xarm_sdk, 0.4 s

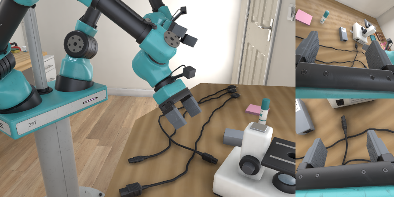R 726 -9 123, 69 1 -73, 2 -100 0, 80. L 536 324 281, 97 -12 -23, 0 -88 47, 94. Camera 1021 -579 441, -56 74 -38, 80 60 0
right.set_servo_cartesian([726.1, -8.6, 123.0, 179.9, -43.3, 1.2])
right.set_gripper_position(726)
left.set_servo_cartesian([536.0, 323.7, 280.7, 115.7, -58.4, 60.6])
left.set_gripper_position(850)

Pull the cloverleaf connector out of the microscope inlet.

right.set_servo_cartesian([707.1, -12.0, 142.0, 179.7, -44.4, 1.2])
left.set_servo_cartesian([535.8, 323.7, 280.8, 115.7, -58.4, 60.6])
